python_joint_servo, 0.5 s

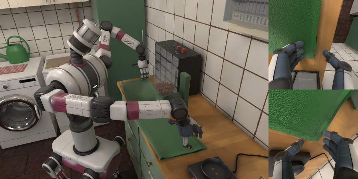R joints 108 3 77 36 -71 -64 -51, 797 -23 936, 28 29 -92, 10 94 32, 55, tips 0 -37 145, 23 36 147, 0 35 147, -23 36 147. L joints 55 135 111 125 -71 -59 -55, 238 573 919, 2 -1 -100, -69 72 -2, 55, tips 0 37 145, 23 -36 147, 0 -36 147, -23 -36 147. Torso joints 153. Camera 920 -774 1640, -43 76 -49, 88 47 -6
right.servo_j([1.877, 0.060, 1.347, 0.637, -1.235, -1.120, -0.887])
right.gripper.move(0.055)
right.move_thumb(0.000, -0.037, 0.145)
right.move_index(0.023, 0.036, 0.147)
right.move_middle(0.000, 0.035, 0.147)
right.move_ring(-0.023, 0.036, 0.147)
left.servo_j([0.958, 2.348, 1.930, 2.185, -1.235, -1.027, -0.956])
left.gripper.move(0.055)
left.move_thumb(0.000, 0.037, 0.145)
left.move_index(0.023, -0.036, 0.147)
left.move_middle(0.000, -0.036, 0.147)
left.move_ring(-0.023, -0.036, 0.147)
torso.move(0.153)

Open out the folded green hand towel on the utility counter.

right.servo_j([1.874, -0.005, 1.325, 0.539, -1.239, -1.190, -1.257])
right.move_thumb(0.000, -0.038, 0.145)
right.move_middle(0.000, 0.036, 0.147)
left.gripper.move(0.056)
